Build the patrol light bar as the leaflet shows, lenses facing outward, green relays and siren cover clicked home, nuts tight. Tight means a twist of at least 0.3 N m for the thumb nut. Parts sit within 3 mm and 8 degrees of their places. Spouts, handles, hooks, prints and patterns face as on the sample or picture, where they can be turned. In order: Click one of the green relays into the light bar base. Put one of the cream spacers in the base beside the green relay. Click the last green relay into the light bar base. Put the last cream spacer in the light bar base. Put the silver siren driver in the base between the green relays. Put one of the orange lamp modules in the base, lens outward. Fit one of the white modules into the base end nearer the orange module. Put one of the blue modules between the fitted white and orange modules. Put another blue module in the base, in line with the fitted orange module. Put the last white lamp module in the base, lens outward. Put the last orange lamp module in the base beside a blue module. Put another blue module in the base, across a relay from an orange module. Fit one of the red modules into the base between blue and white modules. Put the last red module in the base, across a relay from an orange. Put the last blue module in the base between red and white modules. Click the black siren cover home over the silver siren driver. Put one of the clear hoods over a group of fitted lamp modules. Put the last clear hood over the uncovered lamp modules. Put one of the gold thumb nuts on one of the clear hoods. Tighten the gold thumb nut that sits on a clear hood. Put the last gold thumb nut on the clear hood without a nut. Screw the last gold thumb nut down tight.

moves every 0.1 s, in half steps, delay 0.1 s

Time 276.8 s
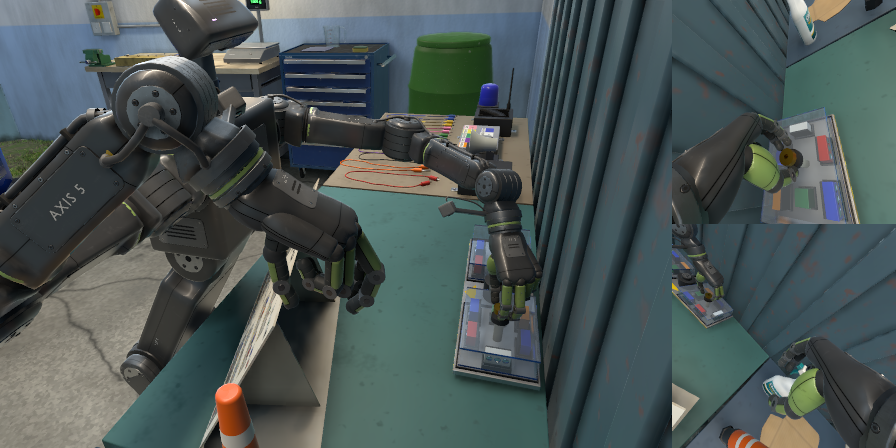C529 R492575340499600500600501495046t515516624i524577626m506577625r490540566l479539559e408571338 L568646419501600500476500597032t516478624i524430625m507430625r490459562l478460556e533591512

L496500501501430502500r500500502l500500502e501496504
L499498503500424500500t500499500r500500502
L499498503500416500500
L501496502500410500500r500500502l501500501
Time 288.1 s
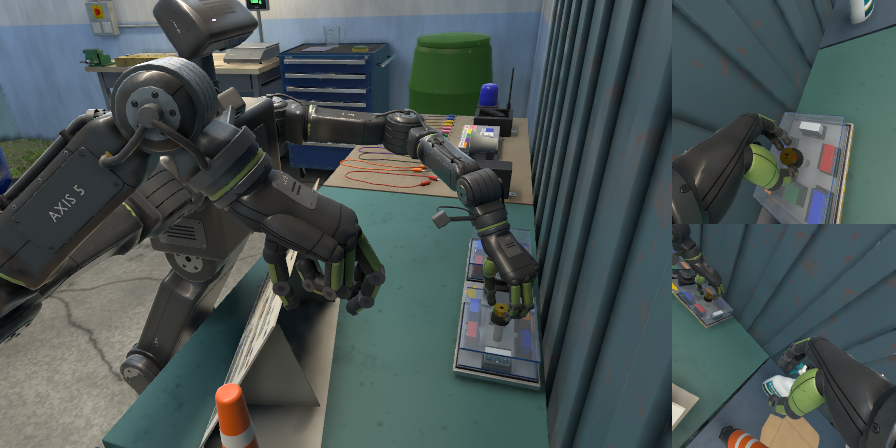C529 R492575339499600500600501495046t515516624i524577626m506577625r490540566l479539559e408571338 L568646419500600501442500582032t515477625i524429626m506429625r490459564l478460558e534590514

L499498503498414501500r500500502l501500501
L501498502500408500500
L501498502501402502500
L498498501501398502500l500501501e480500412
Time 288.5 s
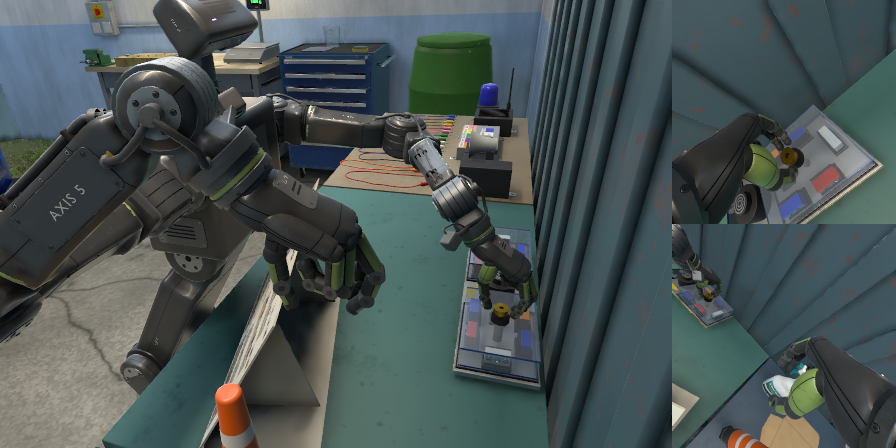C529 R492575339499600500600501495046t515516624i524577626m506577625r490540566l479539559e408571338 L569646419500600500404500527032t515477625i524429626m506429625r490459566l479460559e532590503

L499500503502398499500
L499498503502398499500
L497500503501406502500
L497500503501420502500
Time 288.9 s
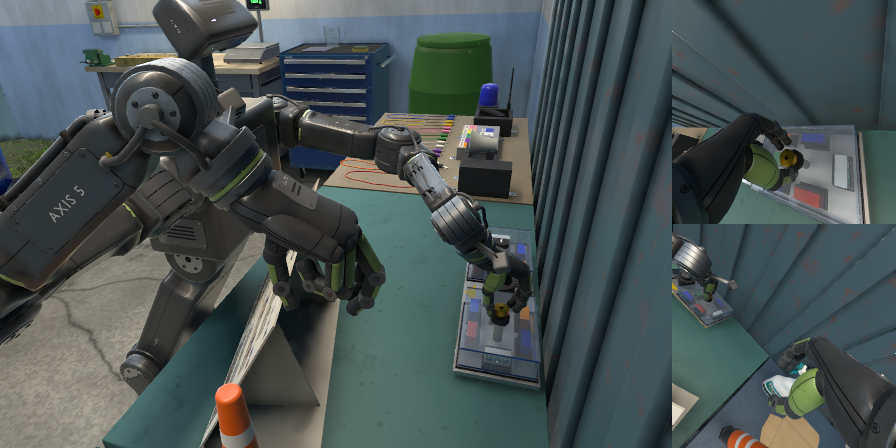C529 R492575339499600500600501495046t515516624i524577626m506577625r490540566l479539559e408571338 L569646419500600499411500454032t515477625i524429626m506429625r490460566l479461560e525591483

L497500505501434502500
L496498506501460502500
L495498504500486500500
L497498505502498499500
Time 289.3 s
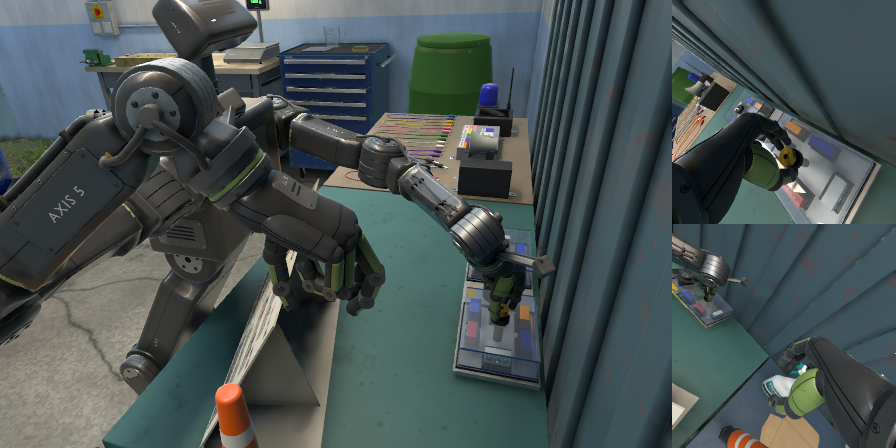C529 R492575339499600500600501495046t515516624i524577626m506577625r490540566l479539559e408571338 L569646419500600499431500428032t515477625i524429626m506429625r490460566l479461560e517591471

hold
L497498503500500500500
Lt500494500i500506500m500505500
hold
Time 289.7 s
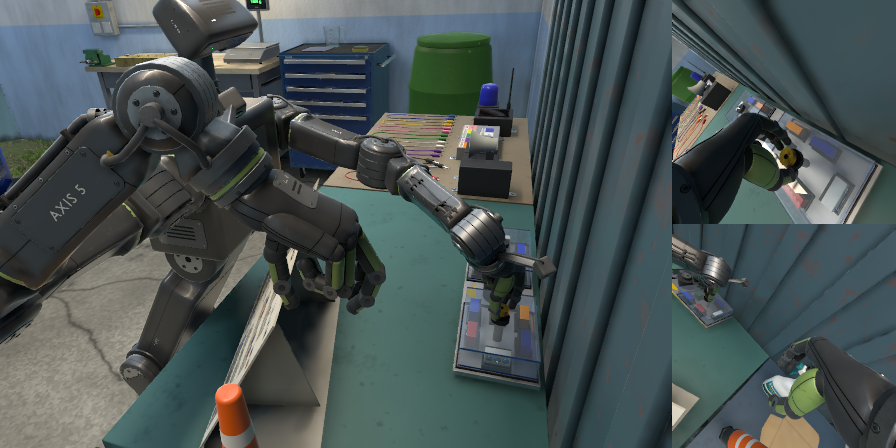C529 R492575339499600500600501495046t515516624i524577626m506577625r490540566l479539559e408571338 L569646419500600500431500428030t515476625i524430626m506430625r490460566l479461560e516591470

Lt500494500i500506500m500505500
L497498505t500496499i499502499m500502499
Lt501490497i499504498m500504498r500500498l500499498
Lt501484495i499507498m500507497r500500497l501500497
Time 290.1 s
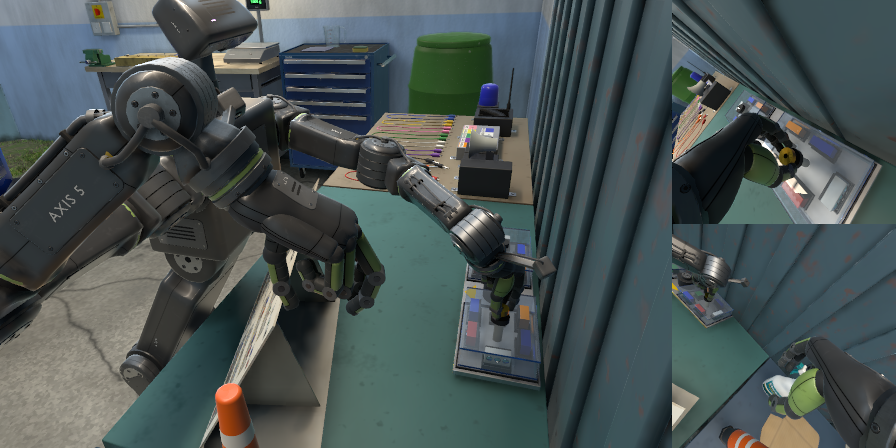C529 R492575339499600500600501495046t515516624i524577626m506577625r490540566l479539559e408571338 L569646419500600500431500428021t515471625i523436625m506434625r490459566l479461559e517591470

Lt501483494i499507498m499508497l501500497
L497496505500502500500t501482494i499508498m499508497r500500497l501499497
L498496507500506500500r500500497l501500498
L498496507500522500500t501483495l500500498e521496527
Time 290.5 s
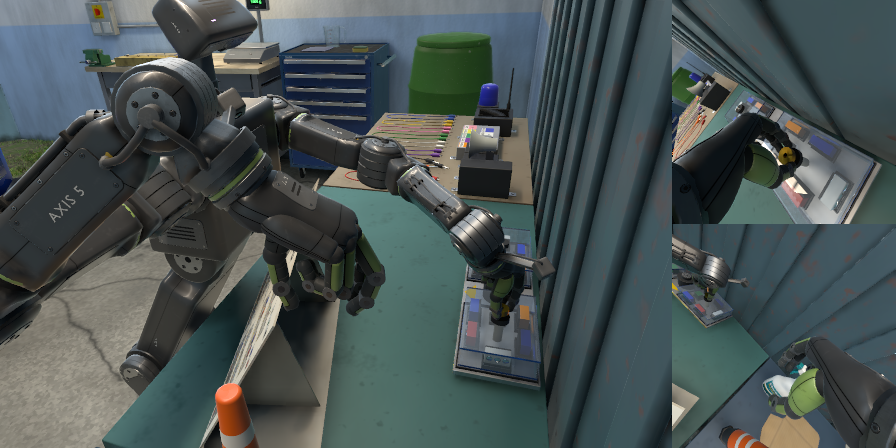C529 R492575339499600500600501495046t515516624i524577626m506577625r490540566l479539559e408571338 L569646419500600500429500430019t515470624i524437625m506435625r490460562l479460555e517591471

L497496505499542498500i499507498r500500497l500500498
L499494504497564499500
L500494506498584501500t500485495i499506498m500506497r500499497l500499498
L499494504500596500500t499486496m500506498l500499498e541492594
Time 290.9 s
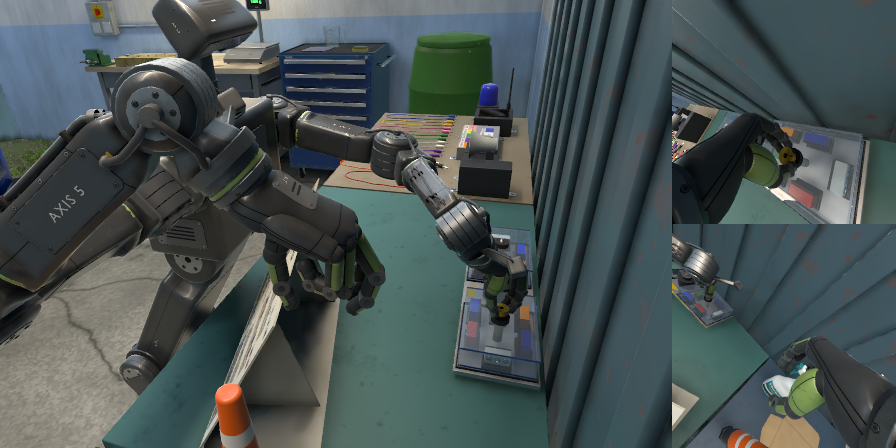C529 R492575339499600500600501495046t515516624i524577626m506577625r490540566l479539559e408571338 L568646419500600500405500468019t516470624i524437625m506435625r491460559l479460553e527591487

L499494504499600498500r499499498
L499494504497600499500r499499498l500499499
L499494504498600501500e517498579
L499494504498596501500
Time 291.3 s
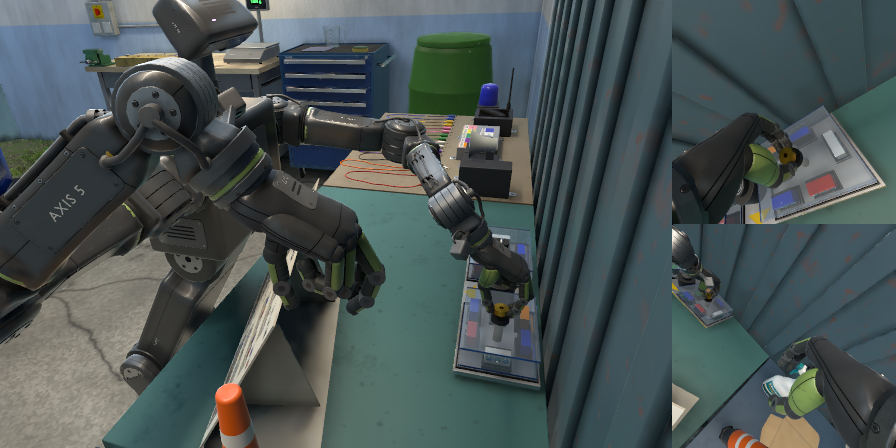C529 R492575339499600500600501495046t515516624i524577626m506577625r490540566l479539559e408571338 L568646419499600501409499541019t517470624i524436625m506435625r490458556l478459551e533590506

L499494503497590499500t497487496r500498499l500499499e507492546
L499494503497584499500m500506498
L499494503497576499500i499506499
L499494503497572499500t498488497
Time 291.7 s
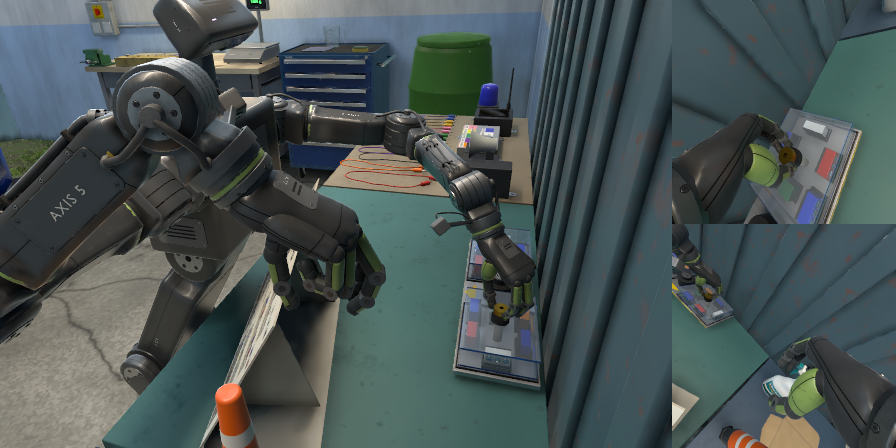C529 R492575339499600500600501495046t515516624i524577626m506577625r490540566l479539559e408571338 L568647419500600501451499587019t515469624i524436625m506435625r490457556l478458551e534590514

L501494502497574499500
L501494502498574501500
L501494502498574501500t498491497i499504498m500505498
L501494502497570499500t498493498i500503499m500503499
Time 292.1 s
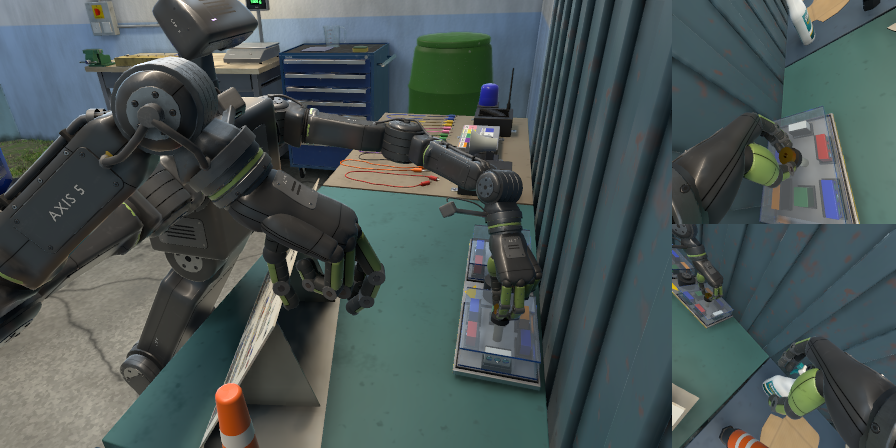C529 R492575339499600500600501495046t515516624i524577626m506577625r490540566l479539559e408571338 L568647420500600501504499600019t515470624i524436625m506435625r490457556l478458551e532595507

L501494502497564499500t498494498
L498494501498552501500t498492498m500504498
L496494501500528500500t498491497i499505499m500505498
L496494501499510498500t498489497i499506499m500506498
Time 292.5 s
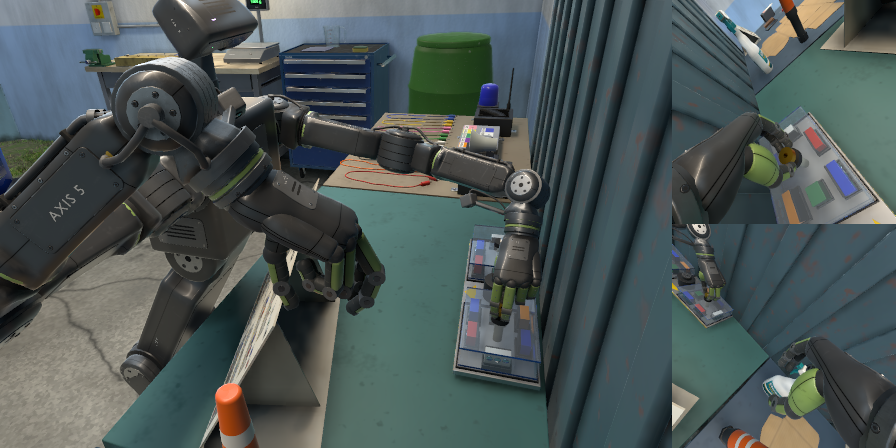C529 R492575339499600500600501495046t515516624i524577626m506577625r490540566l479539559e408571338 L568647420500600500540500592020t515470624i524436625m506435625r490457556l478458551e529594494

hold
hold
L499494503t499493498i499503499m500504499
L499492503500496500500t500499500i500501500m500501500
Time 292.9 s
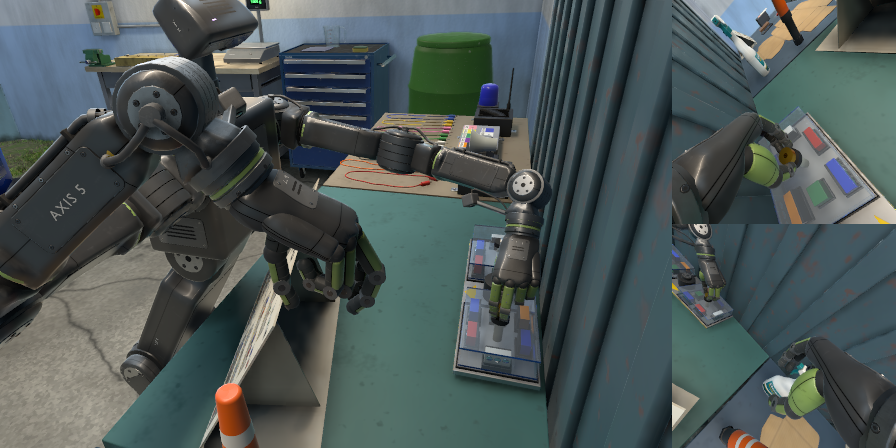C529 R492575340499600500600501495046t515516624i524577626m506577625r490540566l479539559e408571338 L568646420500600500541500591020t515470624i524436626m506435625r490457556l478458551e529594494

L499492503500478500500t500502500i500498500m500498500
L499494503500458500500t500504500i500496500m500496500e517502558
L499494503500440500500t500504500i500495500m500495500
L497496503501428502500m500497500
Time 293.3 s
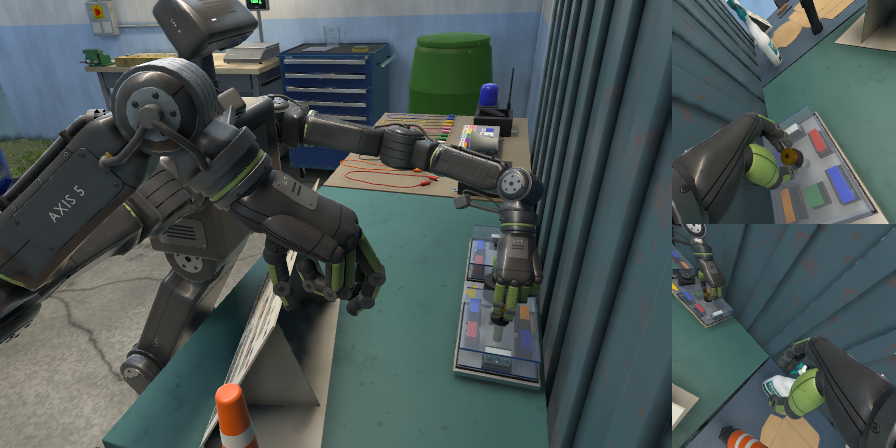C529 R492575339499600500600501495046t515516624i524577626m506577625r490540566l479539559e408571338 L569646419500600500513499599027t515474625i524433626m506431626r490457556l478458551e532594505

L495500504499426503500t500502500i500497500r500501502l500501501
L496500501498428501500r500502506l501503503
L496498501500428500500t500501500r500502504l501502506
L498498501501426502500r500502506l500501504e500498500
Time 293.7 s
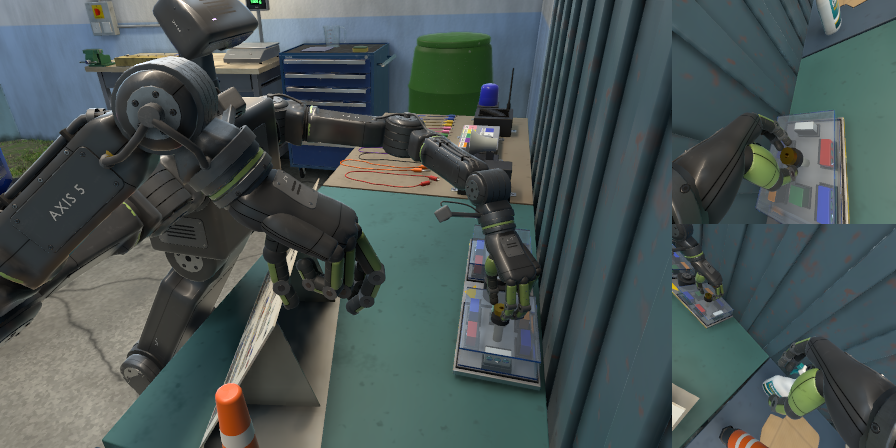C529 R492575339499600500600501495046t515516624i524577626m506577625r490540566l479539559e408571338 L568646419500600500459500591031t515476625i524430626m506430625r490459560l479460554e534590514

L501498502501420502500r500501505l500500502
L499500503500414500500r500501505l500500502
L501496502500408500500r500500502
L501498502500402500500r500500501
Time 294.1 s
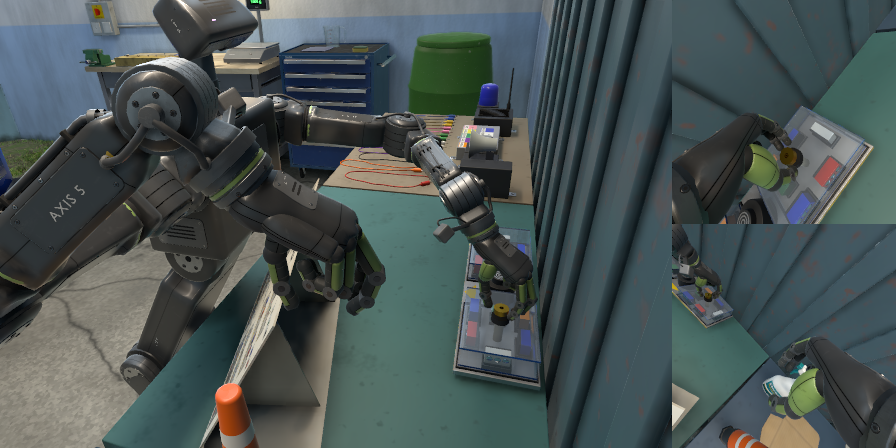C529 R492575339499600500600501495046t515516624i524577626m506577625r490540566l479539559e408571338 L568646419500600500413500549032t515477625i524430626m506430625r490460565l478460557e533591508

L498498501500400500500l500500502
L499498503501398502500e475498403
L499500503503398501500
L499498503503402501500
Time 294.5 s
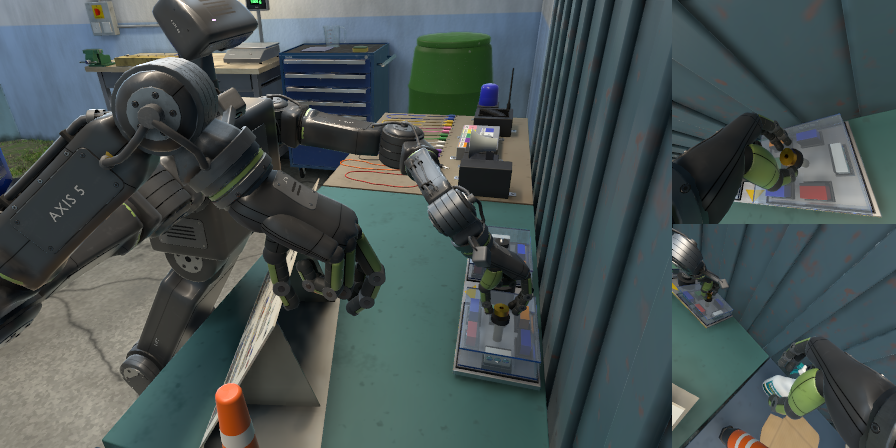C529 R492575339499600500600501495046t515516624i524577626m506577625r490540566l479539559e408571338 L569646419500600499403500475032t515477625i524430626m506430625r490460566l478460559e528591489

L497500503503416501500l501501501
L497500505501430502500
L496500506501452502500
L496500506500478500500
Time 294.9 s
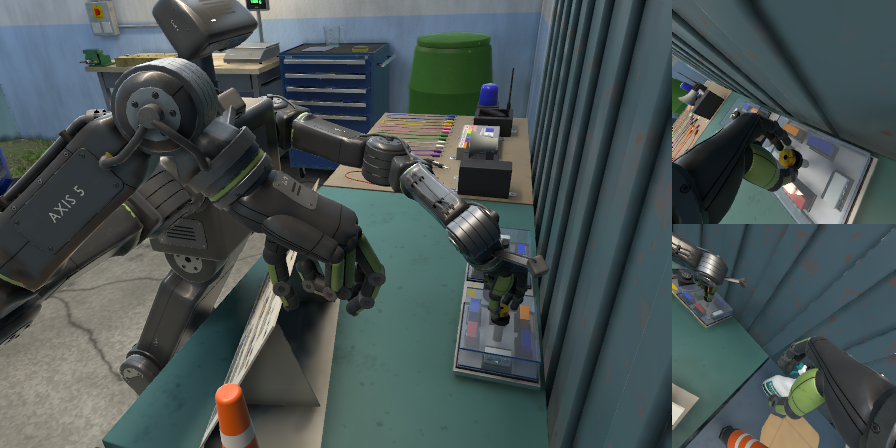C529 R492575339499600500600501495046t515516624i524577626m506577625r490540566l479539559e408571338 L569646419499600500429499429032t515477625i524430626m506430625r490460566l479461560e517591471

hold
L497498505
hold
Lt500494500i500506500m500505500
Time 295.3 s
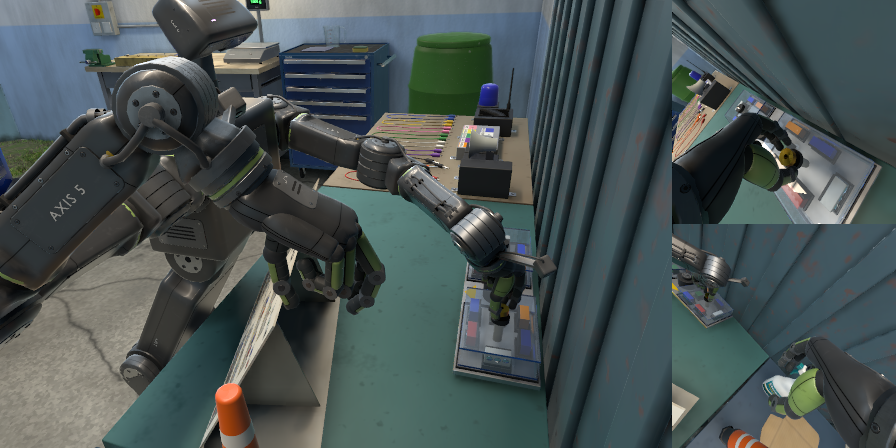C529 R492575340499600500600501495046t515516624i524577626m506577625r490540566l479539559e408571338 L569646419500600499431500428032t515477625i524430626m506430625r490460566l479461560e517591471

L496498506
Lt500494500i500506500m500505500
L496498508500502500500t500497499i499501499m500501499
L497498505500514500500t501491497i499503498m500503498r500500498l500499498
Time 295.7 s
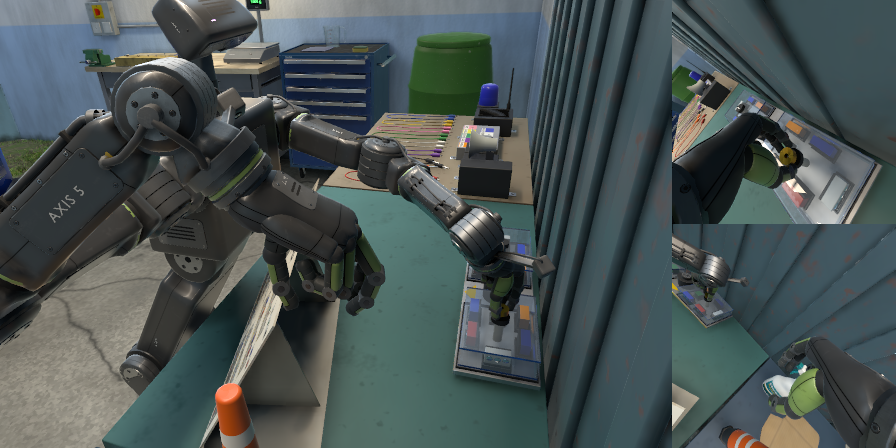C529 R492575339499600500600501495046t515516624i524577626m506577625r490540566l479539559e408571338 L568646419500600499430500428022t515473625i524435626m506435625r490460566l479461560e518591472

L499498504500534500500t501485496i499506498m500505498r500500497l501500497
L500498506500556500500t501483495i499508498m500506498l501500497e540500565
L500496506500578500500t500483495i499509498m500506498r500500497l501500497
L499496504500592500500t500481494i499510497m500507497r500500497
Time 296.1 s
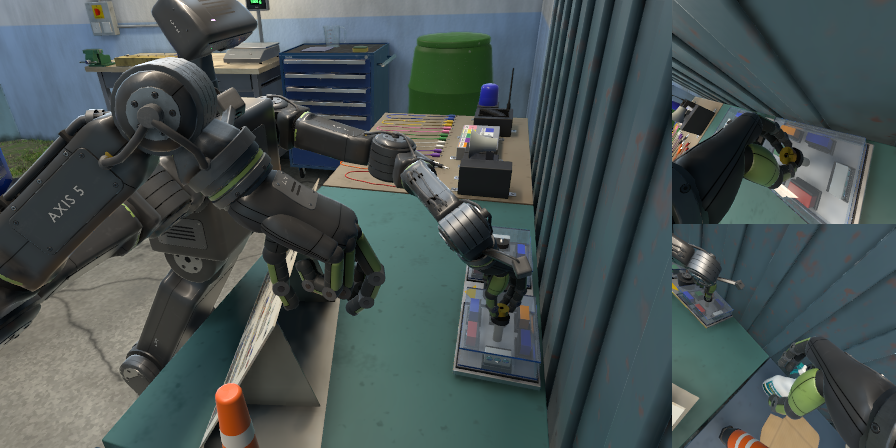C529 R492575339500600500600500495046t515516624i524577626m506577625r490540566l479539559e408571338 L568646419500600500408500462019t516471624i524436625m506437624r490460563l479461556e526592485

L499496504497598499500l500500498e538494595
L499496504497600499500t500482494r500500497l500500498
L497496503498602501500t500483495m500506498l500500498
L497494503498598501500e514498567
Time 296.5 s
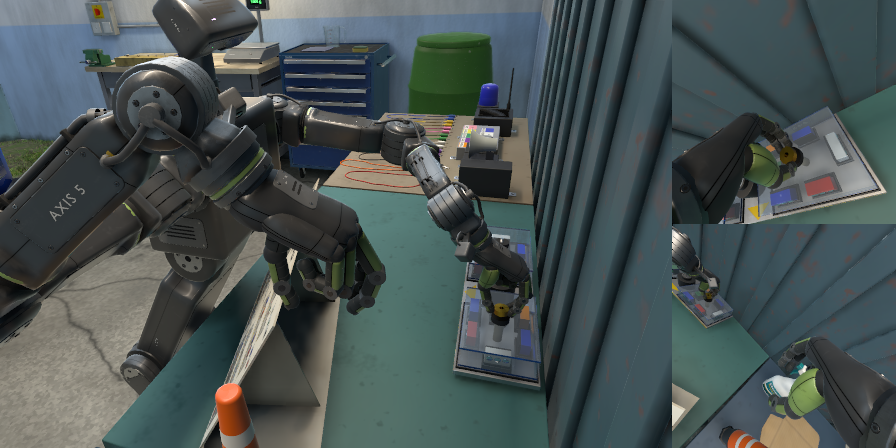C529 R492575339499600500600501495046t515516624i524577626m506577625r490540566l479539559e408571338 L568646420499600500406499535019t516470624i524435625m506436624r490460559l479461554e532592505

L497494503497592499500r500499498l500499498
L497496503497586499500t499485496i498510498e506490532
L497494503497580499500t499486496
L499494503497574499500t499487496i498509497r499499499l500499499
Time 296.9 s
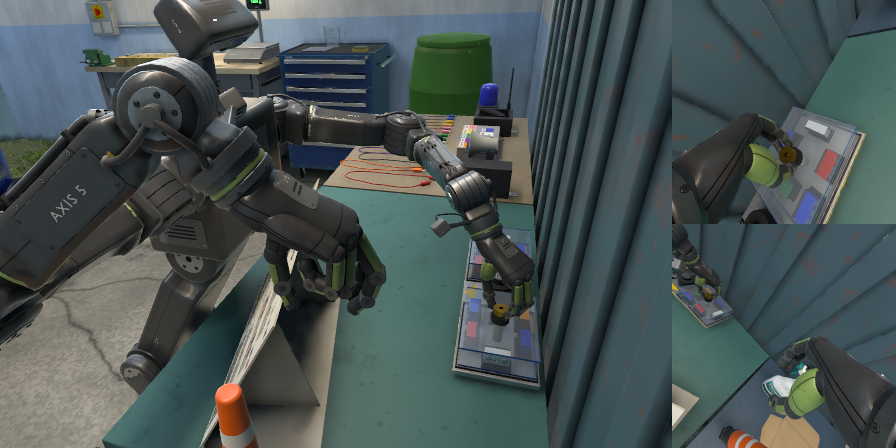C529 R492575339499600500600501495046t515516624i524577626m506577625r490540566l479539559e408571338 L568646420500600501447499585019t515469624i524435626m506436625r490459557l479460552e534590514

L499496503498572501500t499490497i499507498m500505498
L499494503498574501500t499492497i499506498r500499499l500499499
L499494503498576501500t499492498i499507498r500498499
L499496503497574499500
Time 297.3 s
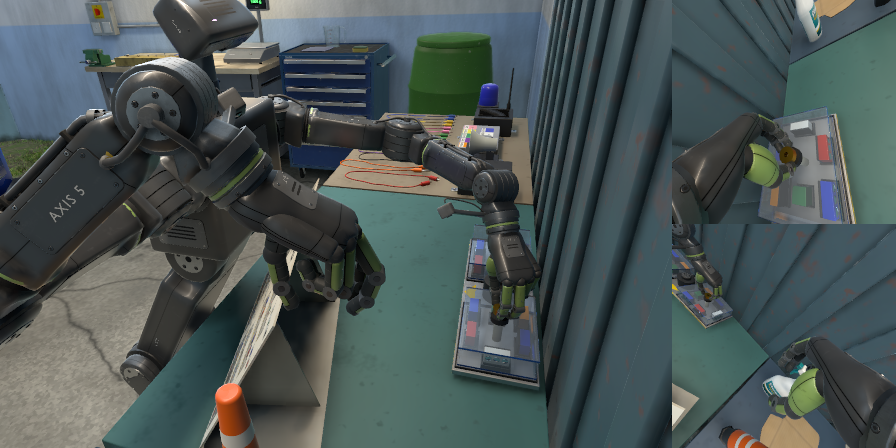C529 R492575339499600500600501495046t515516624i524577626m506577625r490540566l479539559e408571338 L568647420500600501499499600020t515470624i524435625m506435625r490458556l478458551e533595509

L499496503497568499500t500489497i499508498m500506498
L499496503498560501500t500492498i500506499m500504499
L497496503500538500500
hold
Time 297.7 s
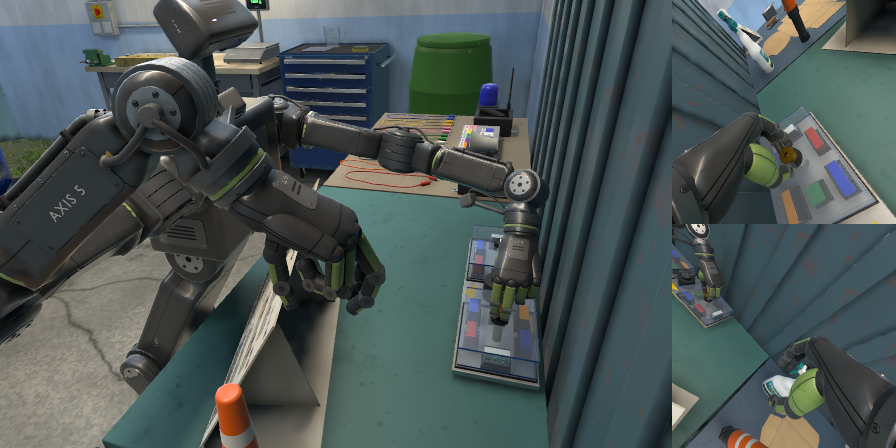C529 R492575339499600500600501495046t515516624i524577626m506577625r490540566l479539559e408571338 L568647420499600500540500592020t515471624i524435626m506436625r490457556l478458551e529594494

Lt500493498
Li499504499
Lt500495499i499503499m500503499
L497494503t500498500i500501500m500501500
L497494503499496498500t500501500i500499500m500499500
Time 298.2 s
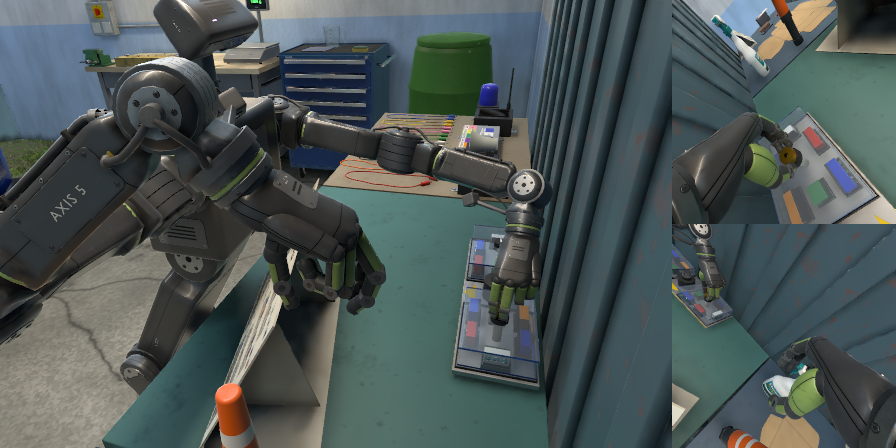C529 R492575339499600500600501495046t515516624i524577626m506577625r490540566l479539559e408571338 L568646420500600500541500591021t515471624i524435626m506435625r490457556l478458551e529594494

L497494503499478498500t500503500i500497500m500497500
L497494505500458500500t500504500i500495500m500495500e514506561
L497496505498440501500t500505500i500495500m500495500r500502504l500501504
L497498503498428501500t500503500m500497500r500501504l500501503
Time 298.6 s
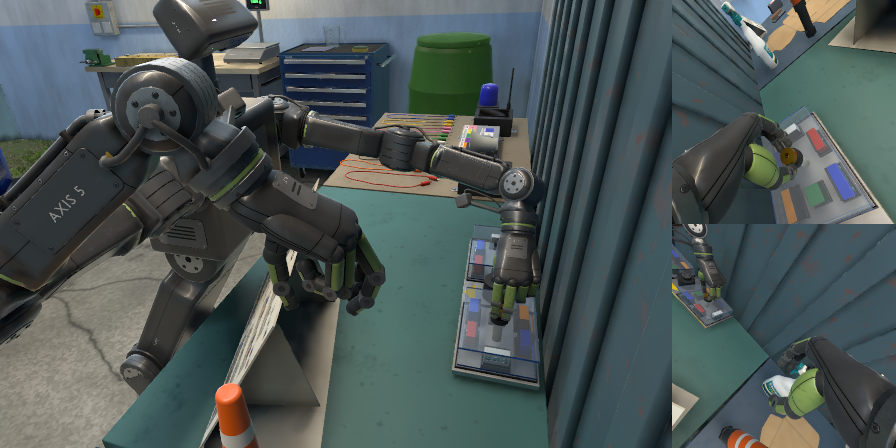C529 R492575339499600500600501495046t515516624i524577626m506577625r490540566l479539559e408571338 L568646420500600500519499598028t514475625i524431626m506431625r490457556l478458551e532595506

L496498501498424501500r500502507l501502506e511478551
L498498501498426501500t501500500l500500503
L498498501501428502500r500500503l500500503e502482514
L498498501501426502500r500500502l500500502
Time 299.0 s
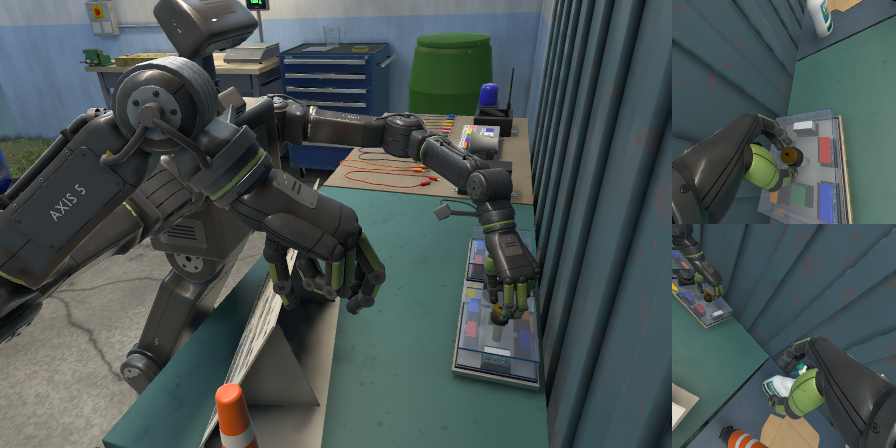C529 R492575339499600500600501495046t515516624i524577626m506577625r490540566l479539559e408571338 L568646420501600500465500593032t515477624i524429626m506430625r490460563l478460557e534591515

L498498501499424503500r500500502
L499498503498420501500
L499498504500412500500r500500502l501500501
L499498503500404500500e491494434
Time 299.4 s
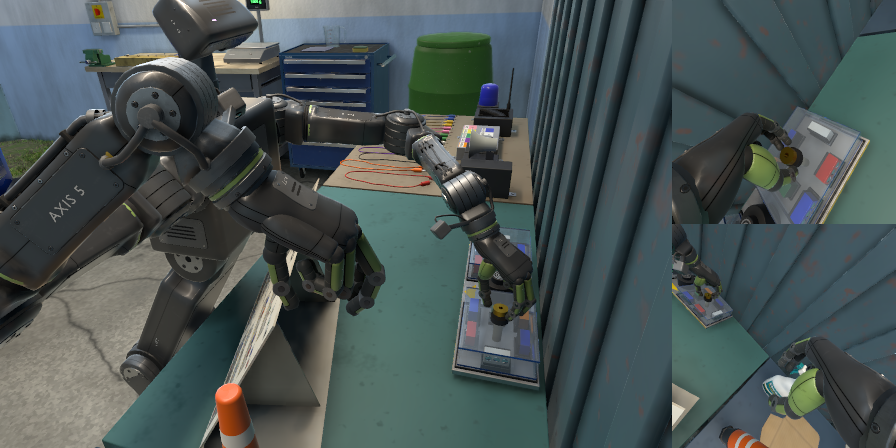C529 R492575339499600500600501495046t515516624i524577626m506577625r490540566l479539559e408571338 L568646420500600500418500558032t515477625i524429626m506430625r490459565l478460558e533589509

L500498500501400502500
L500496500501398502500l500501501
L499500503501398502500
L499500503501400502500
